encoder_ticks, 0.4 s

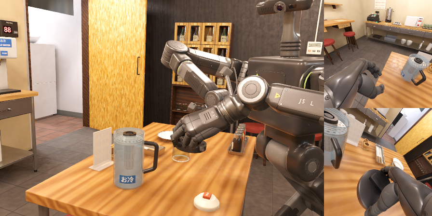R joints 109 15 -119 129 -92 99 5, 311 -135 139, 1 -1 -100, 27 -96 1, 96, tips 17 -16 121, 22 115 119, 4 113 123, -13 108 121, -28 103 103. L joints 78 68 -73 126 65 -49 82, 461 155 256, 3 -62 -79, -100 -7 2, 25, tips 15 -27 124, 23 -67 125, 6 -67 124, -10 -40 65, -21 -39 59. Torso joints 251. Base. Camera 740 802 483, -30 -93 -20, -95 30 4
3287,2220,689,3518,1003,3174,2110,96,17,-16,121,22,115,119,4,113,123,-13,108,121,-28,103,103,2939,2822,1222,3484,2787,1488,2978,25,15,-27,124,23,-67,125,6,-67,124,-10,-40,65,-21,-39,59,251,0,0,2048

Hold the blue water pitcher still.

3389,2283,728,3453,968,3186,1814,96,12,13,124,20,91,125,5,95,125,-12,99,123,-28,104,102,2751,2700,1235,3467,2499,1623,3211,30,15,-24,124,24,-69,125,6,-69,125,-10,-40,66,-21,-39,60,251,0,0,2048
